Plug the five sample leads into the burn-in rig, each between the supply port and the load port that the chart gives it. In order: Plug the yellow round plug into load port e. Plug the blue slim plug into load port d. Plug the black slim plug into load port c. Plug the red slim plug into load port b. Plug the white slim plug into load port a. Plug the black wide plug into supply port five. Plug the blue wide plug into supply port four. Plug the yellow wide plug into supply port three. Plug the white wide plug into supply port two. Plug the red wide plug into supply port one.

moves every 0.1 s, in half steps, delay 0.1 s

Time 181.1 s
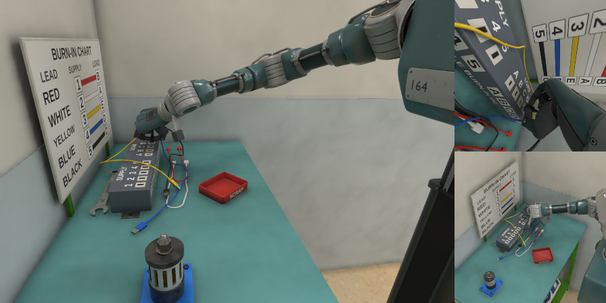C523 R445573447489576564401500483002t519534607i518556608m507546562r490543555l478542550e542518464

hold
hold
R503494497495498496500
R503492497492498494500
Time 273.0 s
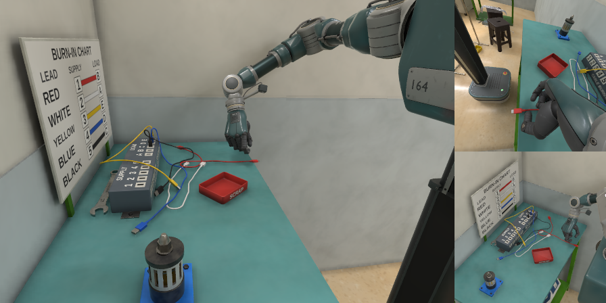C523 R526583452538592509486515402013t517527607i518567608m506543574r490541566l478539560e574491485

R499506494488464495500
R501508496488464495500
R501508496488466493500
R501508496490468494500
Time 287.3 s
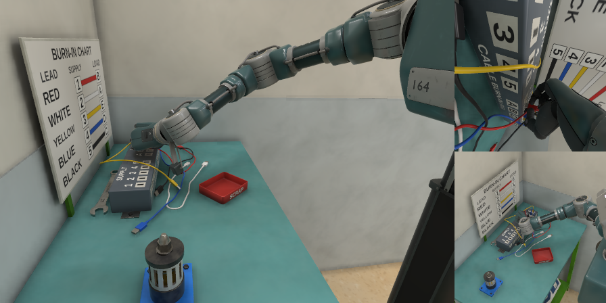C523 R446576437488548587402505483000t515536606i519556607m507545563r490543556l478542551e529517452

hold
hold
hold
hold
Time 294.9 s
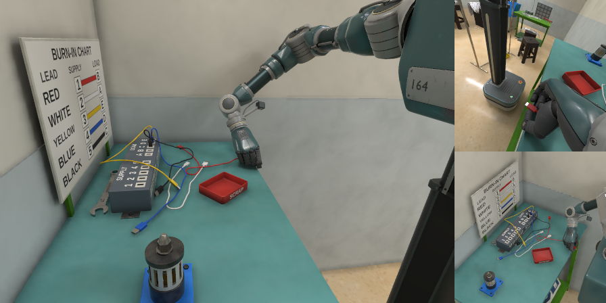C523 R533594449534594507521500402009t518529606i518565608m506543576r490540566l479539560e567497482

hold
Rm500501499
hold
hold
R500498500499512507500
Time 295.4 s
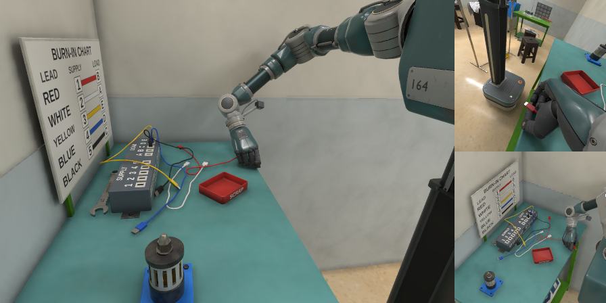C523 R532594449534594507521500402009t518530606i518565608m506544574r490540566l479539560e566497482

R500496503498524514500t499499500
R502496504499528517500
R502498504499526517500
R502498501499518510500
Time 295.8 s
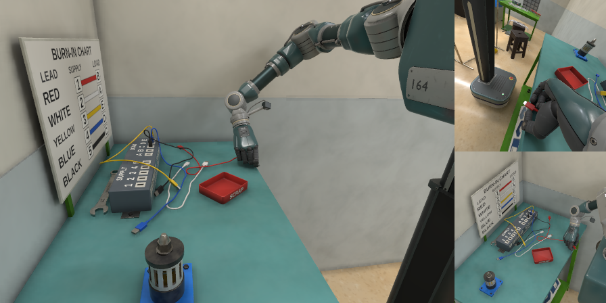C523 R531594449526597502505501400010t517529606i518565608m506544574r490540566l479539560e571494484

hold
hold
hold
hold
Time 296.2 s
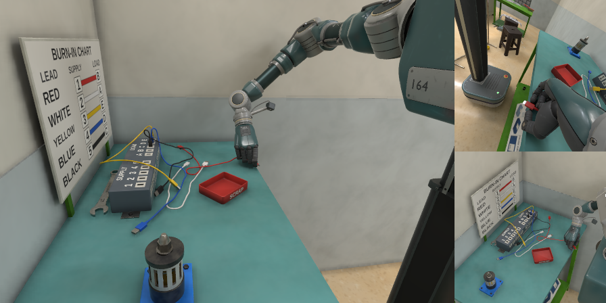C523 R531594449523597500499500400010t517529606i518565608m506544574r490540566l479539560e574492485

hold
R503500497
hold
R503500497
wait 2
Rt500505500i500495500
hold
Ri500495500
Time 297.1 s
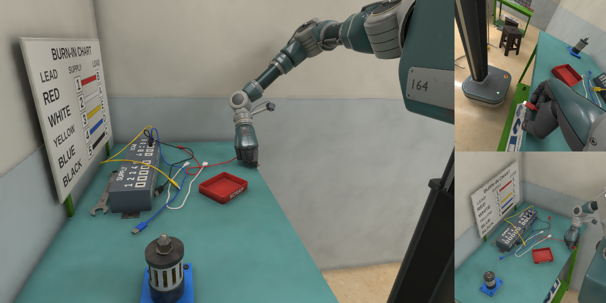C523 R531594449523597500499500400007t517531606i518562608m506544574r490540566l479539560e574492484

Rt500502500i500495500
Ri500495500
Rt500499499i500498499
Rt501503497i501496496m500500498r500500498l500500498
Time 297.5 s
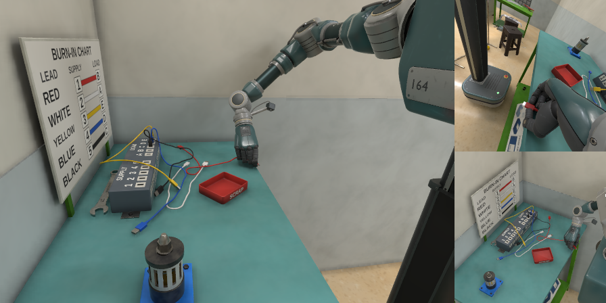C523 R531594449523597500499500400003t517533607i518558609m507544574r490540566l479539560e574492484

Rt502508495i502492494m500500497r500500497
Rt502509495m500500497l501500497
Rt501510496i502490495m500500497r500500497
Rm500500497r500500497l501501497
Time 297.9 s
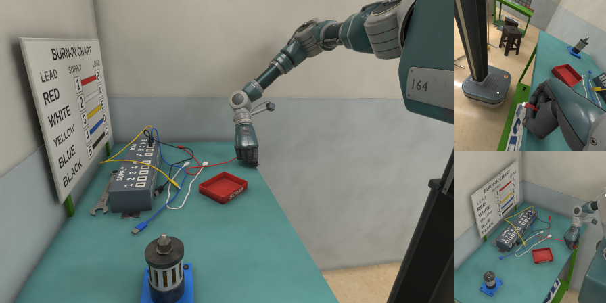C523 R531594449523597500499500400002t518534605i519558607m507544571r490540563l479539558e574492485

Rm500500497
Rm500500497r500500497l500500498
Ri501490494m500500497l500500498
hold
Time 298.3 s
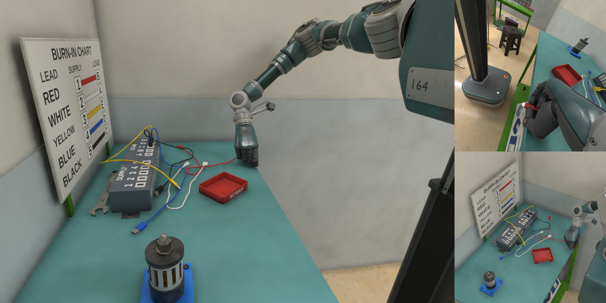C523 R531594449523597500499500400001t518534606i519557608m507544568r490540560l479540555e574492485

Rm500500497r500501498l500501498
hold
R503496497t501515492i503485491m500501498l500501498
R503492497t501516491i503485490r500501499
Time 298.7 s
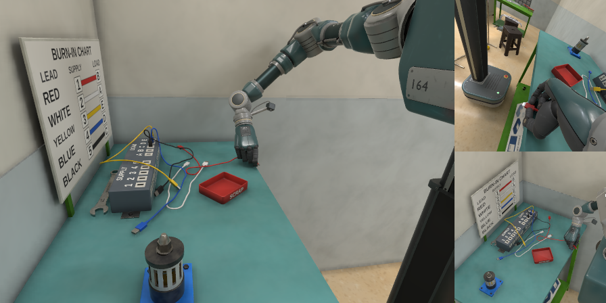C523 R531594449523597500499500400001t518534606i518557608m507544564r490541557l478541552e574492485

R501486498500500503500t502517491i504483490m500501499l500501499
R501480498t502517491i503483489r499501499
R501466498
R501446498503502503500
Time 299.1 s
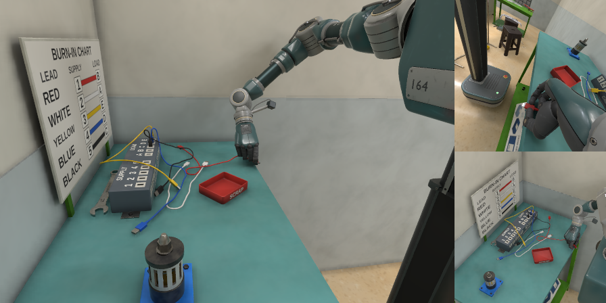C523 R531591449522598500499500400002t517534606i518557609m507545563r490542556l478542551e576490485

R496430499509508505500
R485424496517514511500e556474508
R472430493523520516500e551484504
R464440490526520519500
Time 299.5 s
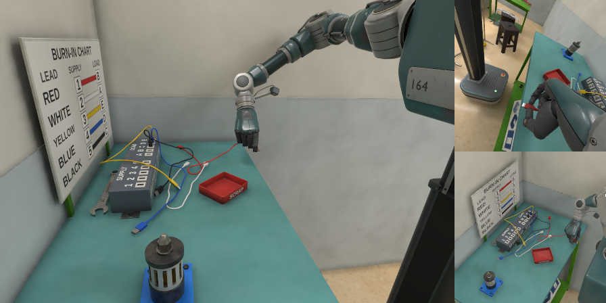C523 R529579449518598506494507400002t517534606i518557609m507545563r490542556l478542551e584485486

R456452490526520516500
R448462488526520516500
R441472487527520517500
R438480484528520516500
